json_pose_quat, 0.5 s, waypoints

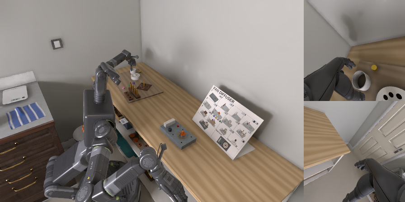R 299 -602 184, 0 0 -100, 70 -71 0, 96, tips 15 -12 123, 21 106 124, 4 106 125, -13 107 122, -28 104 102. L 424 842 69, 3 4 -100, -50 -86 -5, 84, tips 15 3 124, 24 -96 125, 6 -97 125, -10 -40 66, -21 -39 60. Base. Camera 90 -1040 1033, 22 78 -59, 96 -28 -1
{"right": {"position": [0.299, -0.602, 0.184], "rotation": [0.001, 0.926, 0.378, 0.001], "gripper": 0.096, "thumb": [0.015, -0.012, 0.123], "index": [0.021, 0.106, 0.124], "middle": [0.004, 0.106, 0.125], "ring": [-0.013, 0.107, 0.122], "little": [-0.028, 0.104, 0.102]}, "left": {"position": [0.424, 0.842, 0.069], "rotation": [0.023, -0.965, 0.260, -0.009], "gripper": 0.084, "thumb": [0.015, 0.003, 0.124], "index": [0.024, -0.096, 0.125], "middle": [0.006, -0.097, 0.125], "ring": [-0.010, -0.040, 0.066], "little": [-0.021, -0.039, 0.060]}, "base": [0.000, 0.000, 0.000]}

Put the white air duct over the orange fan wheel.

{"left": {"position": [0.424, 0.841, 0.039], "rotation": [0.023, -0.965, 0.260, -0.008], "gripper": 0.066, "thumb": [0.015, -0.006, 0.125], "index": [0.024, -0.085, 0.125], "middle": [0.006, -0.087, 0.125], "ring": [-0.010, -0.041, 0.066], "little": [-0.021, -0.040, 0.059]}}
